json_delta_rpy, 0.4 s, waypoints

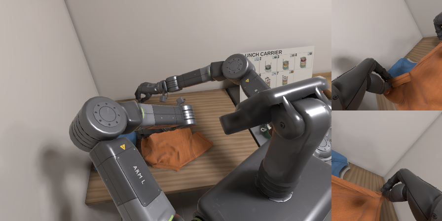R 726 -56 106, 36 30 -88, 68 56 47, 0, tips 13 40 125, 23 45 124, 6 52 126, -10 43 56, -22 42 51. L 475 71 164, 26 24 -93, -69 -62 -36, 0, tips 13 -36 125, 25 -47 125, 7 -50 126, -10 -43 56, -22 -41 51. Base. Camera 13 264 764, 60 -40 -69, -59 -80 -4

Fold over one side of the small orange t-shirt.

{"right": {"position": {"x": 16.0, "y": 16.3, "z": -23.0}, "rotation": {"roll": -1.7, "pitch": 1.6, "yaw": 1.0}, "thumb": {"thumb_x": 8.6, "thumb_y": 46.0, "thumb_z": -27.7}, "index": {"index_x": -6.3, "index_y": -17.3, "index_z": -10.2}, "middle": {"middle_x": -2.7, "middle_y": -22.0, "middle_z": -14.3}, "ring": {"ring_x": -0.1, "ring_y": 0.2, "ring_z": -0.3}, "little": {"little_x": 0.5, "little_y": -0.4, "little_z": 0.5}}, "left": {"position": {"x": 12.3, "y": 8.9, "z": -18.1}, "rotation": {"roll": -1.3, "pitch": 1.0, "yaw": 0.9}, "thumb": {"thumb_x": 3.8, "thumb_y": -23.3, "thumb_z": -8.8}, "index": {"index_x": -4.0, "index_y": 8.5, "index_z": -3.3}, "middle": {"middle_x": -2.2, "middle_y": 12.3, "middle_z": -7.1}, "ring": {"ring_x": -0.1, "ring_y": -0.2, "ring_z": -0.2}, "little": {"little_x": 0.3, "little_y": 0.0, "little_z": 0.0}}}
